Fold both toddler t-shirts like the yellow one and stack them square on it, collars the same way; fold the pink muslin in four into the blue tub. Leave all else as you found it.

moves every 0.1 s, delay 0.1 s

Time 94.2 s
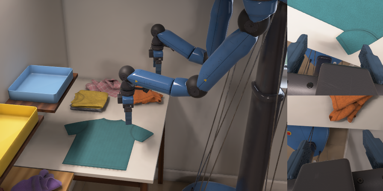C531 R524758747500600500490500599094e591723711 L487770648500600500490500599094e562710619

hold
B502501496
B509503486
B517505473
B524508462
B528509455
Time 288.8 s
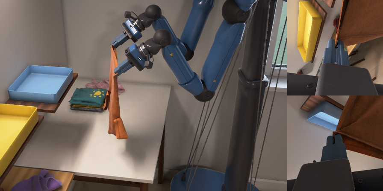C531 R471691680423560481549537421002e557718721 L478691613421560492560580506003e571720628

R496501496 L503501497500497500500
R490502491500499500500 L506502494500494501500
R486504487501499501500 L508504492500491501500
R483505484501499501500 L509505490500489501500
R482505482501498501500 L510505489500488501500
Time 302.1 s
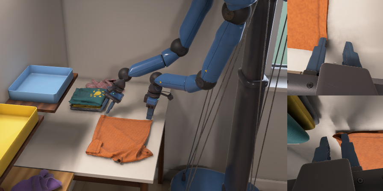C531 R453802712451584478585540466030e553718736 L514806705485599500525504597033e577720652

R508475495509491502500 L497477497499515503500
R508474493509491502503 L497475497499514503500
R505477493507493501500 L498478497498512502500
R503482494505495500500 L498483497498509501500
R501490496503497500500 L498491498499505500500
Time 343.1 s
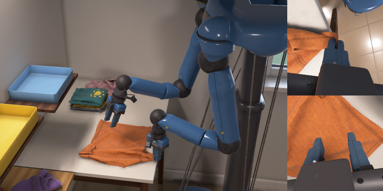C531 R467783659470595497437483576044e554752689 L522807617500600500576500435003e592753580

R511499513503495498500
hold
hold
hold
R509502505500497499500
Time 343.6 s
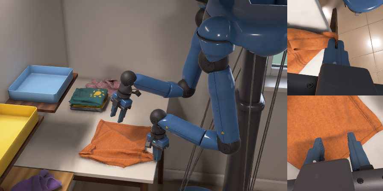C531 R472783665473596499430481569044e558754691 L522807617500600500576500435003e592753580

R520505511501493497500
R528508516503490496500
R533510519503488496500
R534512519503487496500
R532512517504487496500
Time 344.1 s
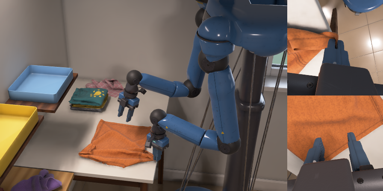C531 R485787672479598498418484556044e571756697 L522807617500600500576500435003e592753580

R530512515504487496500
R527513513504487495500
R524513511504487495500
R521513509503488496500
R519513507502491496500
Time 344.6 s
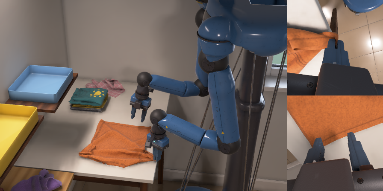C531 R499793679486599501407487534044e582756700 L522807617500600500576500435003e592753580

R517513505501494496500
R516514504500495496500
R515515504499495496500
R513515503499495496500
R511514502500496497500
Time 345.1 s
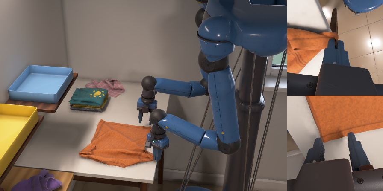C531 R509801682494600501402494521044e589756702 L522807617500600500576500435003e592753580

R509512501500496497500
R505509500500497498500
R502505500500499499500
hold
hold
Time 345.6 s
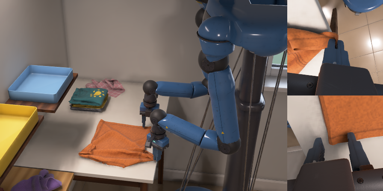C531 R513807683498600500401498515044e591756702 L522807617500600500576500435003e592753580

hold
hold
hold
R500499500
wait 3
R501501498500500499500
R503503497
R504504497500499499500
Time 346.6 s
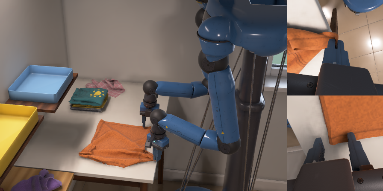C531 R513807683499600500401499515044e591756702 L522807617500600500576500435003e592753580

R504503498
R502502499
hold
hold
hold
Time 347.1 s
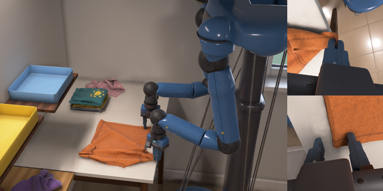C531 R514809682500600500401500514044e592756702 L522807617500600500576500435003e592753580

hold
R500501500
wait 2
R500501500
hold
R501500500500500500493
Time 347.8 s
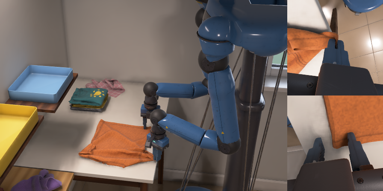C531 R514809682500600500401500514044e592756702 L522807617500600500576500435003e592753580

hold
R500500500
hold
R500500500500500500493
hold
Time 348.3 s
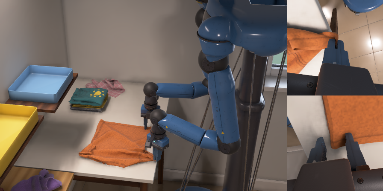C531 R515809682500600500401500514037e592756702 L522807617500600500576500435003e592753580

R500501500
hold
R500500500500500500490
R500501500500500500490
R500501500500500500503
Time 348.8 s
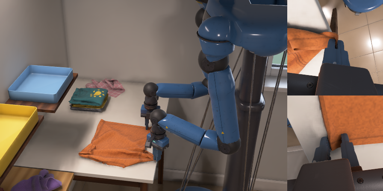C531 R514810682500600500401500514020e592756702 L522807617500600500576500435003e592753580

hold
R501501500500500499493
R500502500500500499490
R500502500500500500490
R500501500500500500490
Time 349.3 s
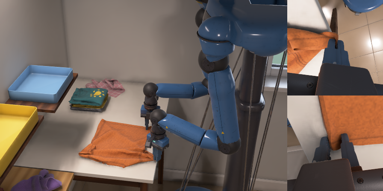C531 R514810682500600500401500514023e591756702 L522807617500600500576500435003e592753580

hold
R501502500
R501502500500500500495
hold
R501501500
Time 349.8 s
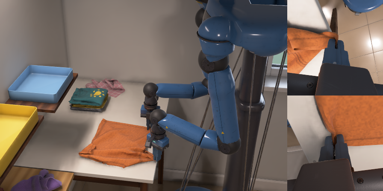C531 R514810682500600500401500514007e592756702 L522807617500600500576500435003e592753580

hold
R501502500500500499495
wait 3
R500501500
hold
hold
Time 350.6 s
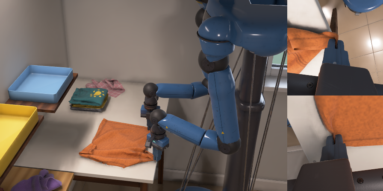C531 R514810682500600500401500514003e591756702 L522807617500600500576500435003e592753580

R501502500
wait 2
R500500502 L500499500500501500500
R501498503
R501497504 L501499499500502500500
R500497506 L501499498
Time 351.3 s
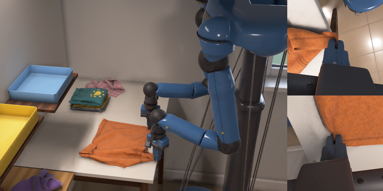C531 R515809683501600500401501514003e592756702 L522807617500600500575500434003e592753580

R500497506 L501499497500502499500
R501497506499500501500 L501499498500503499500
R501498505 L501499499
R500498504 L501499499500501500500
hold
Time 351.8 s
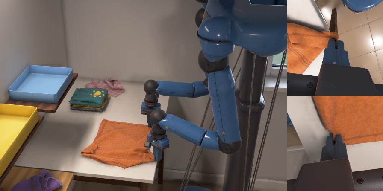C531 R515808686500600499401500514003e593755702 L522806616500600500573499431003e593753580

hold
L500500500
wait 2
R499499500 L496496501500502501500
R497497500500500499500 L492490501500504502500
R496496500500501498500 L487486502501506502500
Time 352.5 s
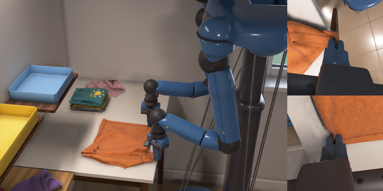C531 R514807686500600499401500514003e593755702 L521805616499600500571500430003e593753580

R495495500500501498500 L483484503501508502500
R493495501501500498500 L481483504500508502500
R493495501 L480483504500508502500
R493494501500500498500 L478483504500508502500
R492494501499500498500 L478483503499508501500
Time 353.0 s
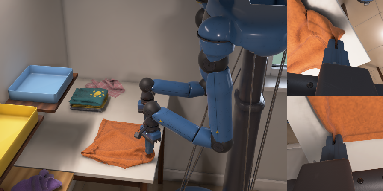C531 R511805686503600500401503515003e588756701 L511796618495600501560504420003e586755584

R491494501499500498500 L477483503499509500500
R491494501500500497500 L476484504500509499500
R490496501500500497500 L476487505500509499500
R490497501500500498500 L476492504499509499500
R491499501500500498500 L477499504499508498500
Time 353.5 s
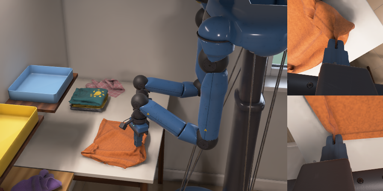C531 R506802687508600499401508515003e580756699 L498788620496600501545503411003e572756591

R492501501500500497500 L478505504499508498500
R492503501499500496500 L478510504500508498500
R491503501499500497500 L478514504500508497500
R491504501500500497500 L479515504499508497500
R493505502500500497500 L480515503500508497500
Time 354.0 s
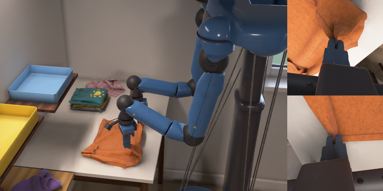C531 R501803687515599499402515515003e571756698 L484794623502600500529499404003e556755597

R494504502499500497500 L480516503500507498500
R494504501499500497500 L480516503500507498500
R494504500500500497500 L482516503500507498500
R495505500500500497500 L483516502500507498500
R496504501500500498500 L485514502500506499500
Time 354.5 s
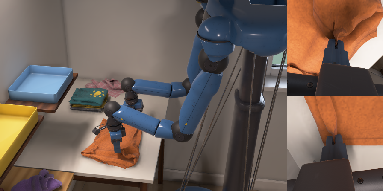C531 R498806688520598498403520514003e565755698 L475802624507600499517498401003e547753599

R498503501500500498500 L489510502500504499500
R499502500 L495505501500502500500
hold
hold
hold
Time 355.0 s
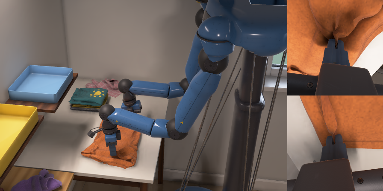C531 R496807688523597498404523514003e563755697 L471806625508600499511498401003e542751601

hold
R500500500499500500500 L497500500
R499500500 L494501501500499500500
L493501501500498500500
R499500501 L493501501500497500500
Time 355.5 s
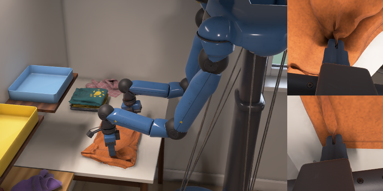C531 R496807688522597497404523514003e563755697 L469806625508600499513498401003e540751601

hold
L499499500500500500500
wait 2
L500500500
hold
R500500500500501500510 L500500500500500500504
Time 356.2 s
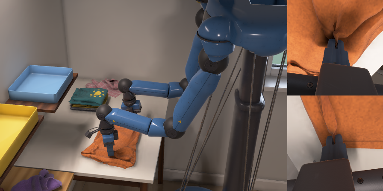C531 R496807688522597497404523514003e562755697 L468806625508600499514498401003e539750601

R500499500500501500504 L500500500
R500499500500500501509 L500500500500500500510
hold
R500500500500500501517 L499500500500500500518
R499500500
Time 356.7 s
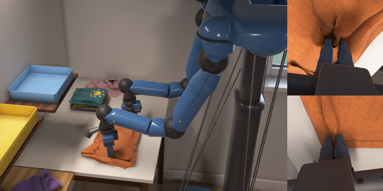C531 R496807688521598497403522515015e563755697 L468807625509600499514498401019e539750602

R498499500500500502500 L499500500499499500500
R496499500500500503500 L498500501
R494500501501500504503 L496500501500498501500
R491500502501500505500 L494499501
R488500502501500506500 L493499501500498501503
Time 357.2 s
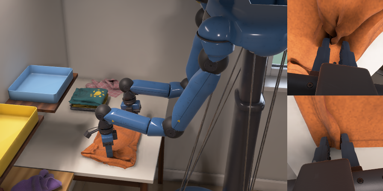C531 R494807688516599497402516515023e564755698 L466807625508600499517497401021e538750602

R486500502501500506500 L492499501500498501500
R485500502501500505500 L491499501500498501500
R485500502501500505500 L491498502501497502500
R485499503500500506507 L493497502501494503507
R485496503500500505500 L494494501500489503500
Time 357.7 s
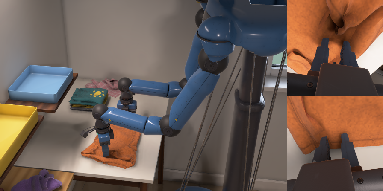C531 R485807690504600499401505515023e562755697 L461806626505600500524499403029e535748603

R485491503501500504512 L494490502500486504505
R484487503501500504500 L493486503501485504500
R482483504501500505506 L494483503501485504504
R482481504501500505500 L494480502501485504500
R484482504500500504503 L495481502501486504500
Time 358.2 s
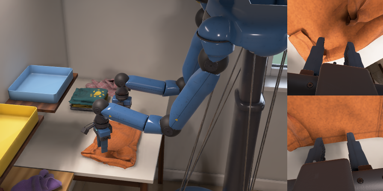C531 R476801692497600500401497515041e558754697 L458799627498600501548502412038e535748603

R487485503500500503500 L496483502500489503500
R492490502 L498489502500493502500
R496495501
L500499500500500500503
hold
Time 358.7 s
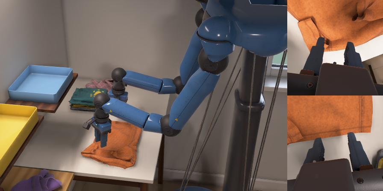C531 R471795693493600500401493515044e553753697 L456793628493600501560505420038e535748603

hold
hold
hold
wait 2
R497500501 L497500501500496500500
R494499502 L494500502500491499500
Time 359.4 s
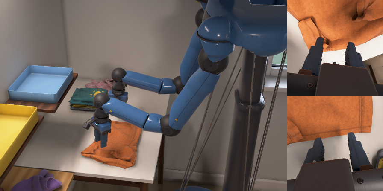C531 R471795693493600500401493515044e553753697 L456793628493600501560505420041e534748603

R490499503500500499500 L491499504500487499500
R487499503 L489499505500485499500
R487498503500500499500 L489500505501484498500
R487498503500500498500 L489499505501484498500
R487499503 L488499505500484499500
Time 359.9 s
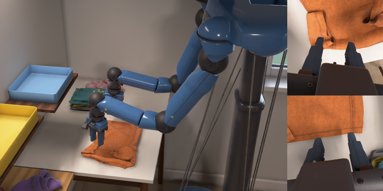C531 R465795694495600500401495515044e545750698 L450793630496600500579503439041e527744606

R487499504500500499500 L489499506500483499503
R487498504500500499500 L489499506500483499500
R487498504500500499500 L488499505500484499500
R487499504500499499500 L488499505501484499500
R487499503500499499500 L489499505501484499500
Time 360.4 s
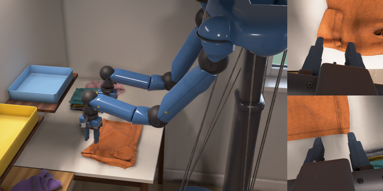C531 R458794696498600500401498515044e539747698 L444792633498600499593501464041e521740608

R489498502500500499500 L491499504500487499500
R493498502 L494499503500490499500
R497499501 L497499502
hold
hold
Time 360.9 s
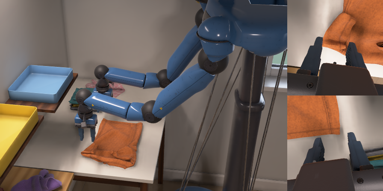C531 R453794698499600500401499515044e533744698 L440792635500600500599500485044e516736610

hold
R500500500
R500502500 L500502500
R500509500e499508500 L500509500e500509500
R500517500e499517500 L500516500e500518500
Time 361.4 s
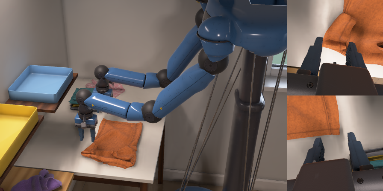C531 R453796697499600500401499515044e533745698 L440794635500600500599500485044e516737610

R500521500e499521500 L500521500e500522500
R500520500e499520500 L500520500e500521500
R500516500e499518500 L500516500e500519500
R501508500e499511500 L500508500e500511500
hold
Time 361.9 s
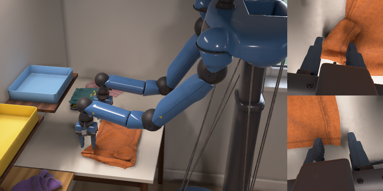C531 R453805697499600500401499515044e533754698 L440804635500600500599500485044e516746610

hold
hold
hold
R498502500500500499500 L499503500500500499500
R497504500 L497505501500500497500
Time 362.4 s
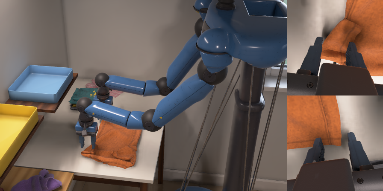C531 R453805697499600500401499515044e533755698 L440803635500600500599500485044e516747610

R497504501500500499500 L496506501500499497500
R497504501 L496506501500499497500
R497504500500500499500 L496505501499500497500
R498504500500500499500 L497504501499500498500
R498502500 L498503501500500499500
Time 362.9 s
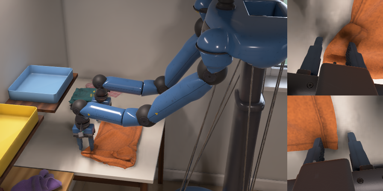C531 R451808698502600500401502515044e530754698 L438807636506600499599494486044e510742611

hold
hold
hold
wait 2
R501501500 L501502500
R501503500 L501503500
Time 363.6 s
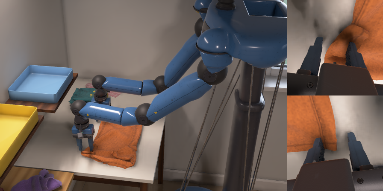C531 R451808698502600500401502515044e530753698 L437807636507600499599493486044e509741612

R500503500 L501504500
R500503500 L500504500
R500503500 L500504500
R500503500 L500503500
R500503500 L501503499
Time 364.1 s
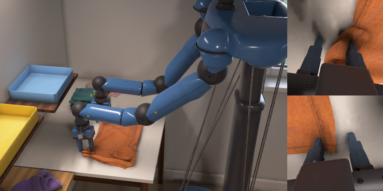C531 R451810698502600500401502515044e530753698 L438810636507600499599493486044e509740612

R500503500500500500493 L501504499500500500493
hold
hold
hold
hold
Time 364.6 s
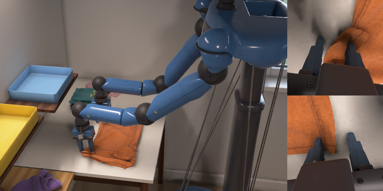C531 R451810698502600500401502515038e529753698 L438810636507600499599493486037e509740612

R500503500
R500503500500500500492 L499503500500500500493
hold
L499503500500500500497
hold
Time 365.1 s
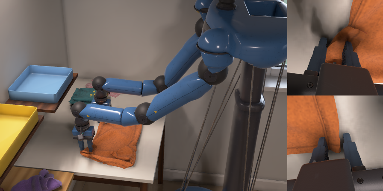C531 R451810698502600500401502515030e530753698 L438810636507600499599493486028e508740612

R499504500500500500493 L500504500500500501491
hold
R499503501 L500503500500500500503
hold
hold
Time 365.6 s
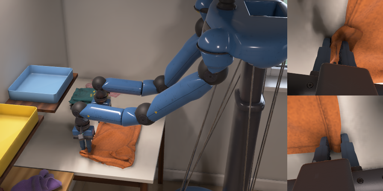C531 R451810698503600500401503515023e529753698 L438810636507600499599493486019e509740612

hold
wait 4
L500504500
hold
hold
hold
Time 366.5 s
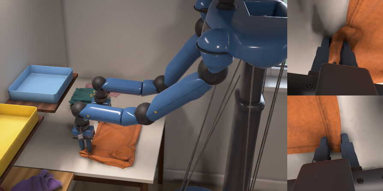C531 R451810698503600500401503515023e529753699 L438810636507600499599493486023e508740612

L500503500
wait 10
L501504500
hold
hold
R499504500 L500503500
hold
R500503500500500501490 L500504500500500500490
R500503500500500501490 L500504500500500500490
R499503500500500500490 L501503500500500500490
hold
L500504500
